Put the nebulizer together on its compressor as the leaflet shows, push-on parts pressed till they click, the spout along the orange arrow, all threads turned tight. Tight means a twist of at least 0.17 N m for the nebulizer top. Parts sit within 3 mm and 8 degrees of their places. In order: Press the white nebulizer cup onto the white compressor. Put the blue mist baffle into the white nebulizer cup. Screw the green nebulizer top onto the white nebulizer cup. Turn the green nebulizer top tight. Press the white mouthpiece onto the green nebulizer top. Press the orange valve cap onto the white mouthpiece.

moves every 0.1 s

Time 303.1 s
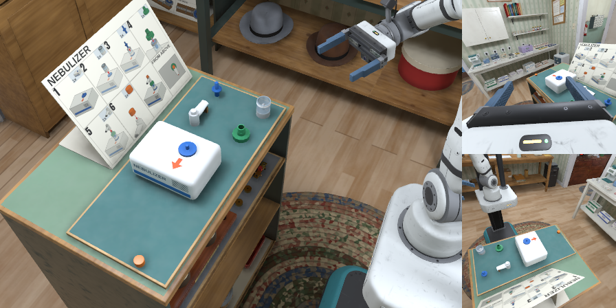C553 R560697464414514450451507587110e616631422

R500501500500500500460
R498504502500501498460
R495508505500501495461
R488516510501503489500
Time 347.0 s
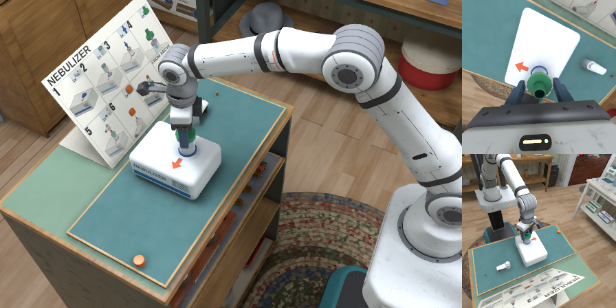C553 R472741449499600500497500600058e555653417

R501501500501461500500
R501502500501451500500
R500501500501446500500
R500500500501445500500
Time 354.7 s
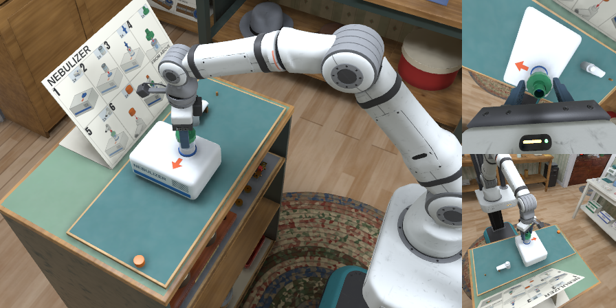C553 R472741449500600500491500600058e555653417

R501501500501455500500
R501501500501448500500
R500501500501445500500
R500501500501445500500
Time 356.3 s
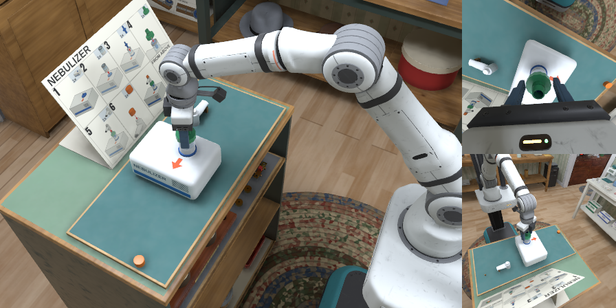C553 R472741449499600500500500400058e555653417

R500501500501445499500
R500501500501445500500
R500500500501445500500
R501500500501445500500
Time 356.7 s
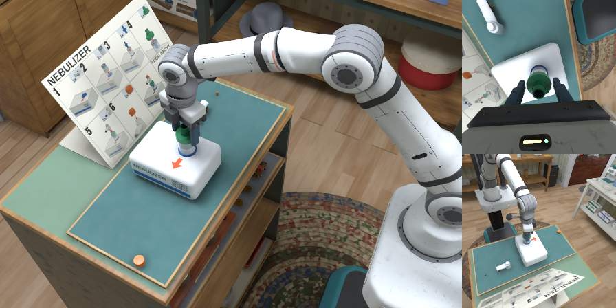C553 R472741449500600500578500438058e555654417

R501501500501445500500
R500501500501445500500
R500501500501445500500
R500501500501444500500
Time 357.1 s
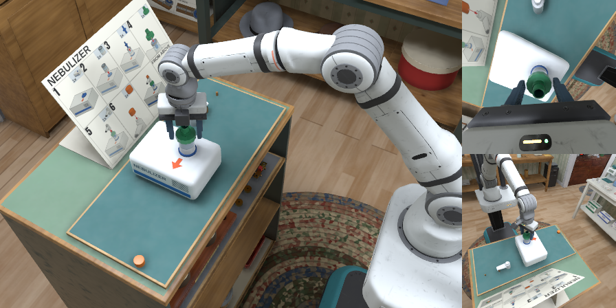C553 R472741449500600500599500513058e555654417

R500501500501444500500
R500501500501446501500
R500501500501452500500
R501501500501462500500
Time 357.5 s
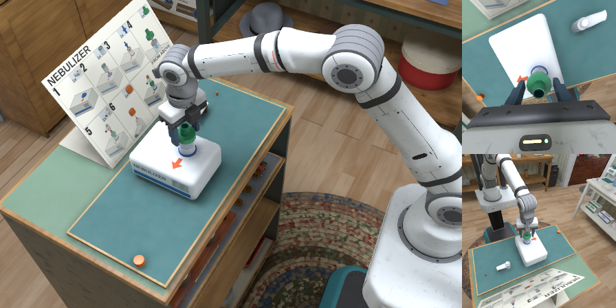C553 R472741449500600500565500576058e555653417

R500501500500478500500
hold
hold
R501501500500501500460
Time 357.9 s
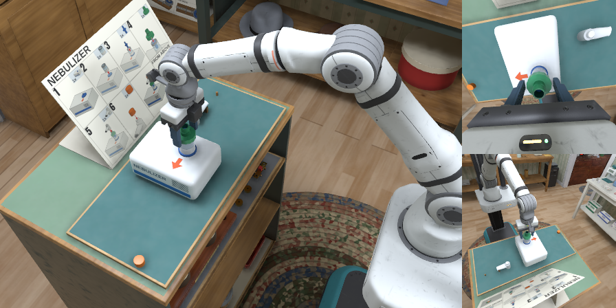C553 R472741449500600500555501583058e555654417

R501501499500500500460
R500501500500500500460
R500501500500500500460
R500501500500500500490
R500501500500500500490
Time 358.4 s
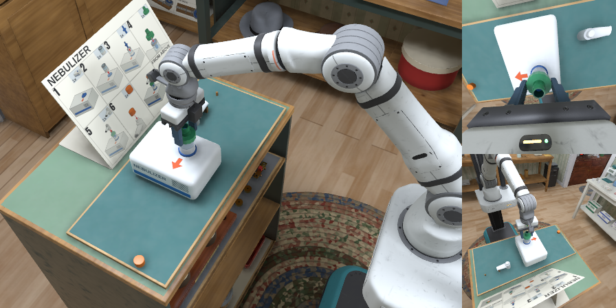C553 R473741449500600499555501583049e555653417

R500501500500504500490
R500501500500517500500
R500501500500532500500
R500501500500544500500
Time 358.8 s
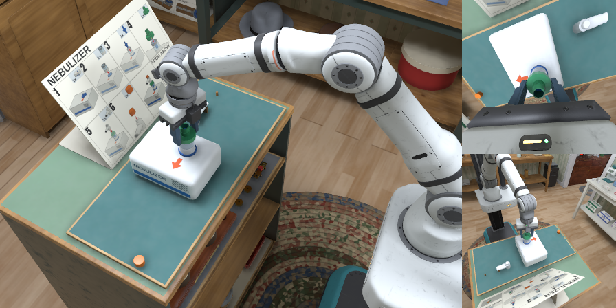C553 R473741449500600500573500568049e555653417

R500501500499551500500
R500501500499553500500
R500501500499554500500
R500501500499554501500
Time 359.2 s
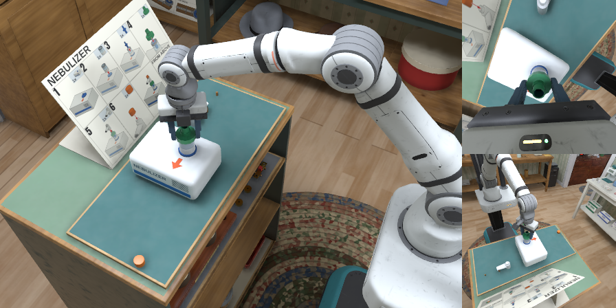C553 R472741449500600500600500500049e555654417

R500501500498554501500
R500501500498554501500
R501501500499555501500
R501501500499555500500
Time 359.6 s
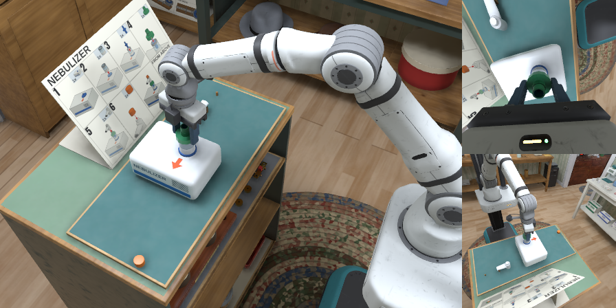C553 R472741449500600500571500429049e555654417

R501501500499554500500
R501501500499554501500
R501501500499554501500
R501501499498554501500
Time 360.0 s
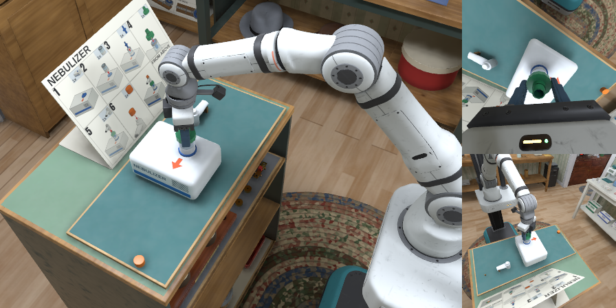C553 R472741449499600501500501400049e555653417

R501501499498554500500
R501501499498555500500
R501501499497555501500
R501501499497554501500
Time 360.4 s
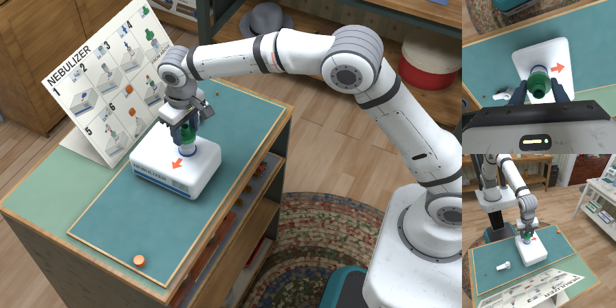C553 R472741449500600502429501430049e554654417

R501501499497554502500
R501501499498554502500
R500501499498554502500
R500501499498554502500
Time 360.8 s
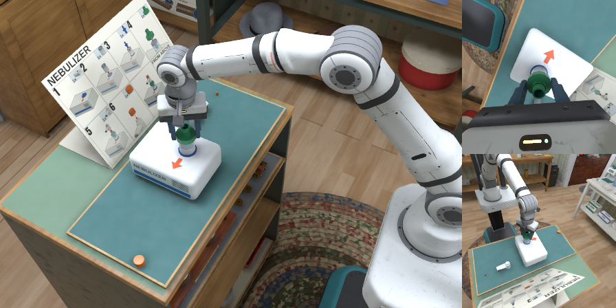C553 R472742449501600501400501500049e554654417

R500501499499554502500
R500501499499555502500
R500501499499553502500
R500500499500547502500
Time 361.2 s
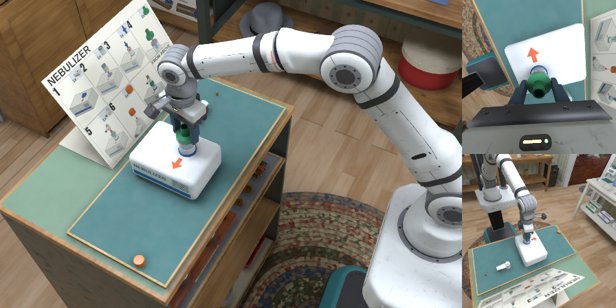C553 R473742449501600499429501571049e554654418

R500500499500538501500
R500500499500522501500
hold
hold
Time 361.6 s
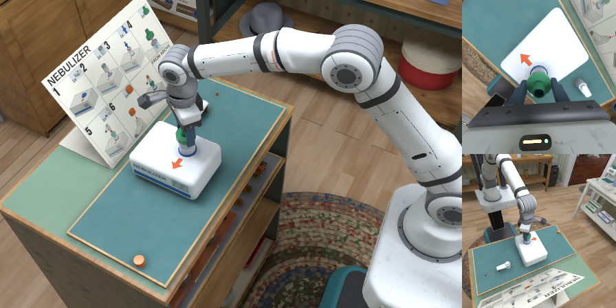C553 R473742449500600499458501591049e555654417

R500500499501501501519
hold
hold
hold
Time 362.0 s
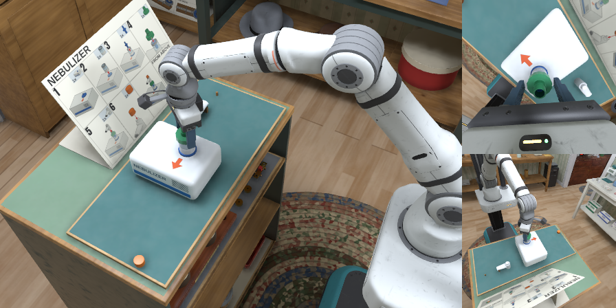C553 R473741449500600500458500591065e555653417

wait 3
R500501500
hold
hold
R500494500
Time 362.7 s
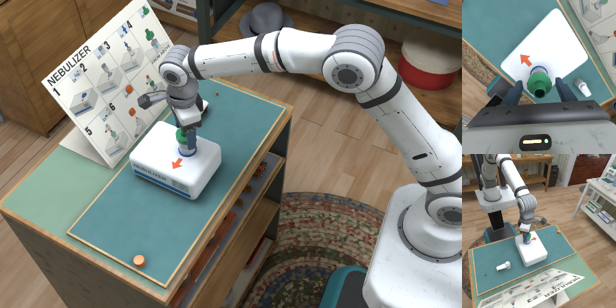C553 R472741449499600500458500591068e555653417

R500485500
R500472501500499500500
R501465503500497500486
R501472512500494500500
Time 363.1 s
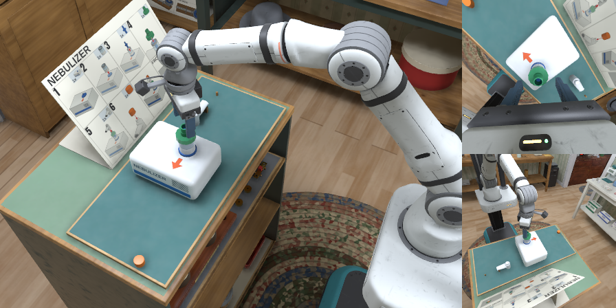C553 R472729450499600500456499590068e557651416

R501487523500491500500
R500507536500488499500
R501520545500485499500
R501529548500483500500
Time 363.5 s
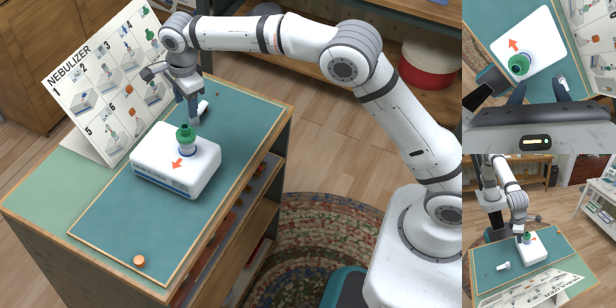C553 R473732465500600499440500580054e555655423

R501533547501482500500
R501537544501482500500
R501539541501483500500
R501540537501484500500
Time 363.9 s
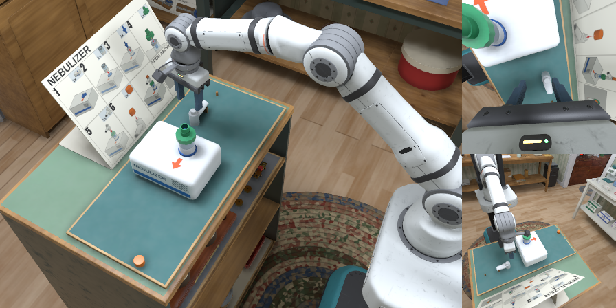C553 R473747483500600500421500562054e550666434

R501538530501485500500
R501531519500489500500
R501521510500493500500
R501510503
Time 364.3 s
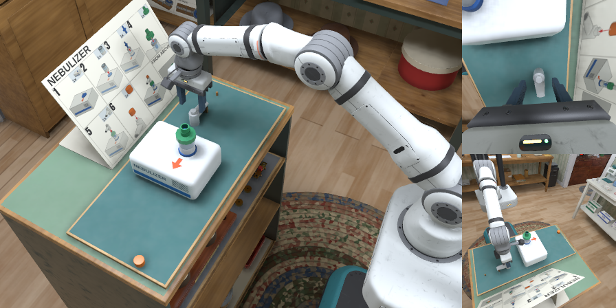C553 R474759491500600499413501550054e547675441

hold
hold
R500500500
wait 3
R500507500
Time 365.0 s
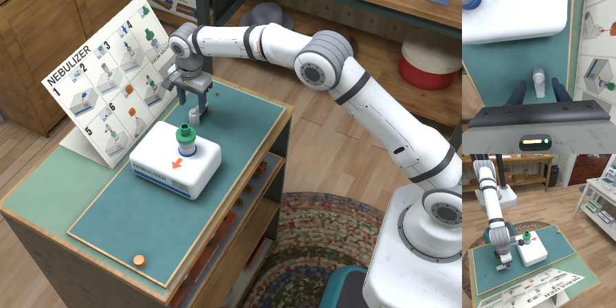C553 R474759491500600500413500550054e547675441

R501515501
R501524501
R501527501
R501524500501500500500
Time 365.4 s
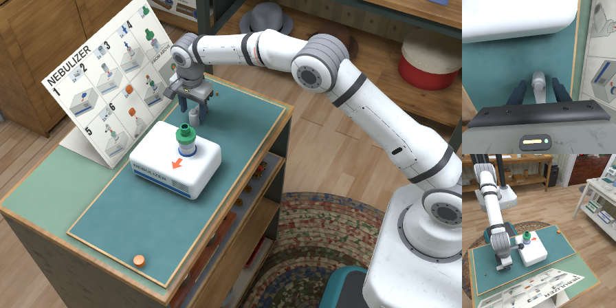C553 R474768491500600500413501550054e546678442

R500516500
R500507500
hold
hold
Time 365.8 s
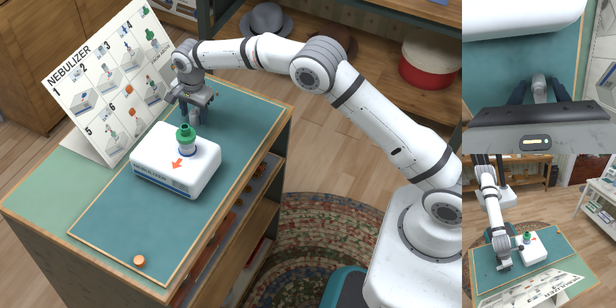C553 R474771491500600500413500550054e545679442

R500501500500500501460
R500501500500500501460
R500501500500500500460
R500501500500500500460
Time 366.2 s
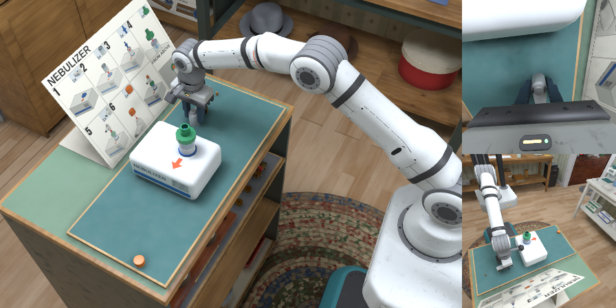C553 R474771491500600500413500550028e545679442

hold
hold
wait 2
R501494499
R501486499500498500500
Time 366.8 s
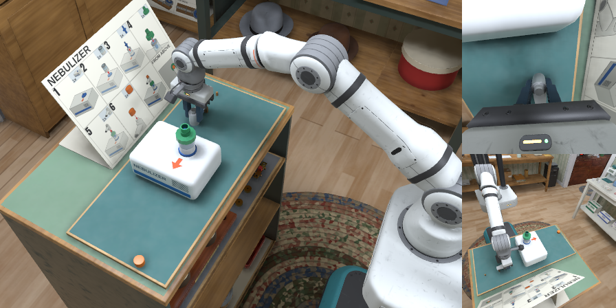C553 R474769491500600500413499550027e546679442

R500478499501488499500
R500475499501477499500
R500475496502469499500
R501475494502465499500
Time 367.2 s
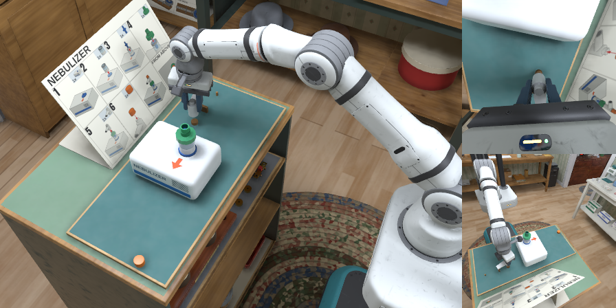C553 R474759490500600502401499517027e547674440

R500477492502464499500
R500478491502464500500
R500479489502464500500
R500478487503464500500
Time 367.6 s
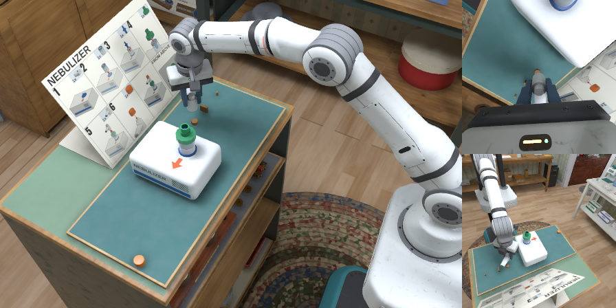C553 R474749486498600504406500465027e550667436

R499479486503464500500
R499480485502465501500
R500481484501465501500
R500481483501464501500
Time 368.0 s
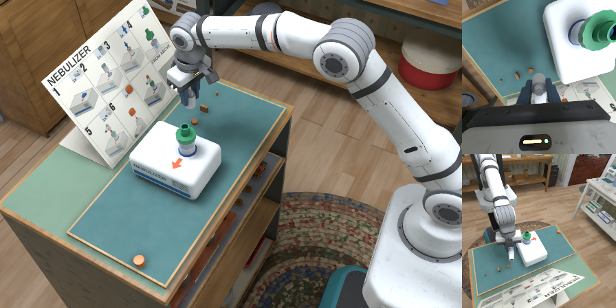C553 R473741480494600505436500423027e554660431

R499482482502464501500
R499483481502464501500
R500484480501464501500
R500484480500464502500
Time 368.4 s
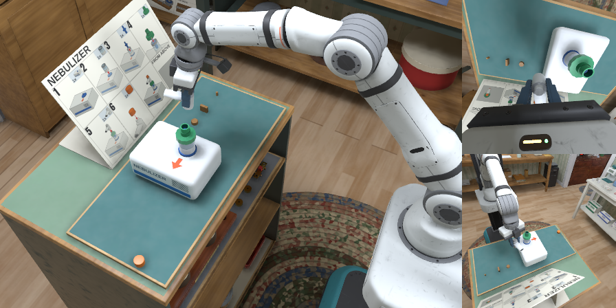C553 R473733472490599502484501401027e558655427

R499485479500464502500
R499486478500464502500
R500487477500464501500
R501487477500464501500
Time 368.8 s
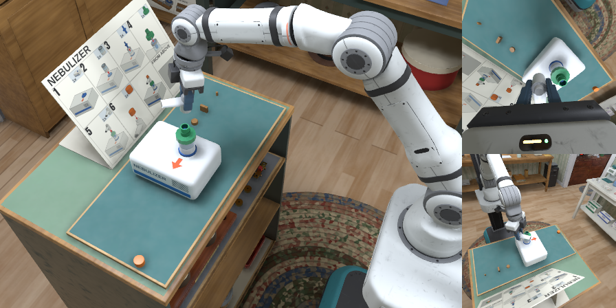C553 R473728463488599497529500404027e560651423

R500488476499464502500
R500491475499464502500
R500496476499465501500
R501501478499467501500
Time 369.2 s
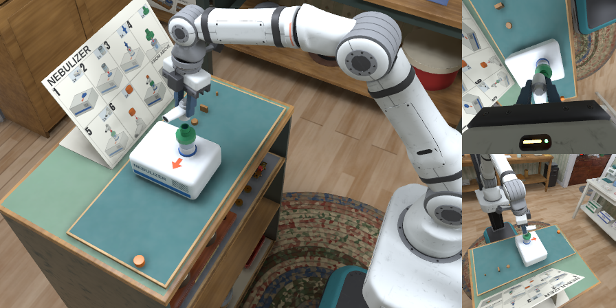C553 R473723452490599488577500436027e561649420

R501506485499476500500
R501509493500486500500
R500507498500493500500
hold
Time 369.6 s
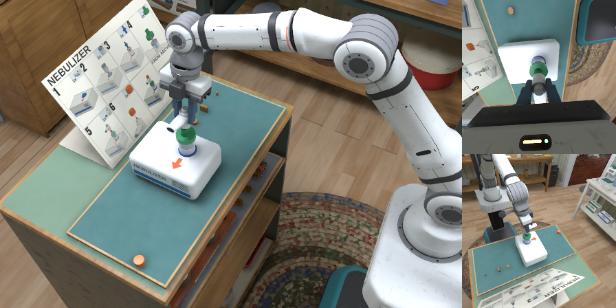C553 R473726449492599485588500452027e560650420

hold
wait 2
R500502501
R501502501500500501500
R501503501
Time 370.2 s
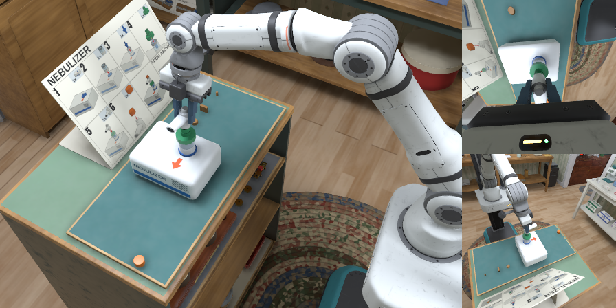C553 R473726450491599485588501452027e560650420

R501504500
R500505499
R499504498
R499503498
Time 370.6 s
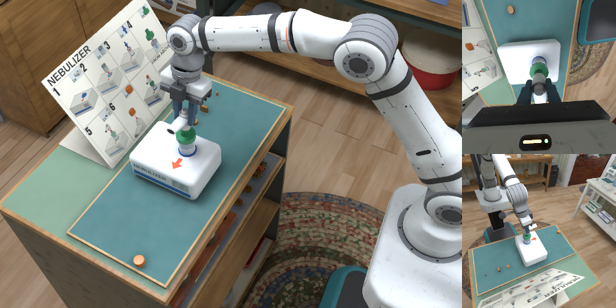C553 R473728449491599485588501452027e560650420

R499502498
R499503498502500498500
R499503498505500497500
R499503498507500496500
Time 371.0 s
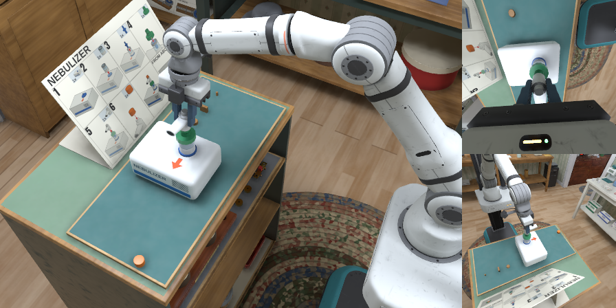C553 R473728449495599491588500452027e559650419

R499504498508500496500
R499505498507500497500
R500506499505500498500
R500507500
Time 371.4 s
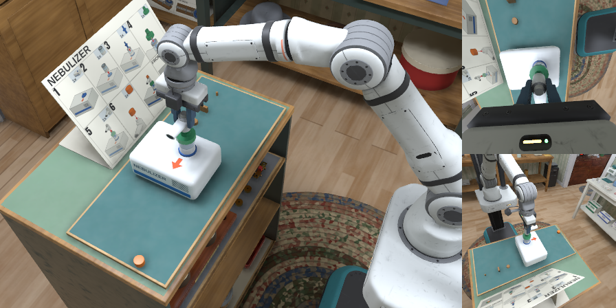C553 R472729449498600500588501452027e558651416

R500509500501500499500
R500509500
R500510500
R500511500
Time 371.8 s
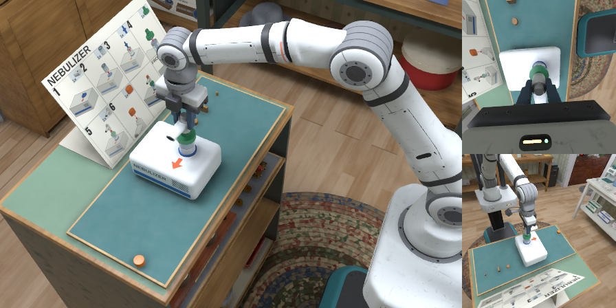C553 R472730449499600500588501452027e557651416

R500512500
R500512500
R500509500
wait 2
R500505500
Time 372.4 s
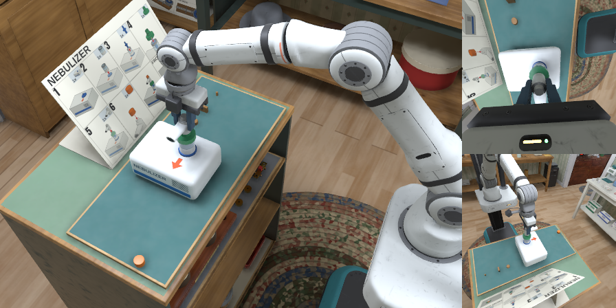C553 R472731449499600500588501452027e557651416

R500501500
R500500500
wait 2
R501499500500500500520
hold
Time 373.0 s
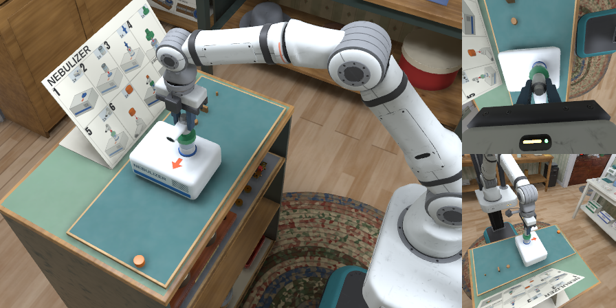C553 R472731449500600500588500452027e557651416

hold
hold
hold
hold
hold
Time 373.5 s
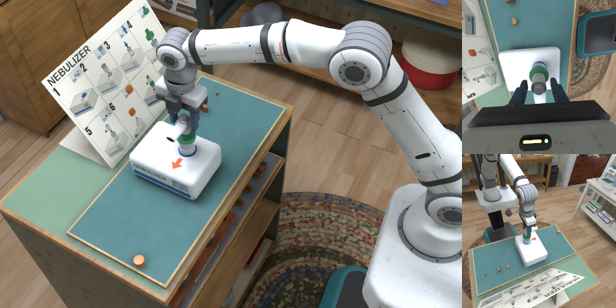C553 R473730449499600500588501452047e557651416

hold
R500494500500500500505
R500485500
R500471499500502501500
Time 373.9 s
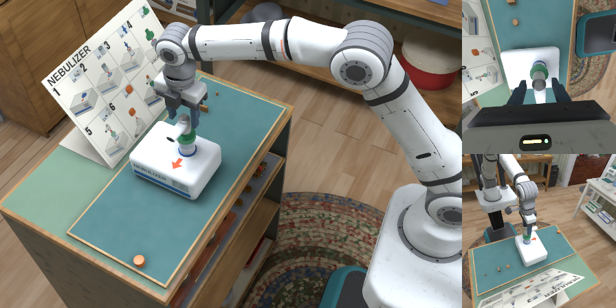C553 R472726449499600500588501452052e558650416

R499464496499504502500
R495470486499507503500
R491485475499509504500
R486504463499513506500
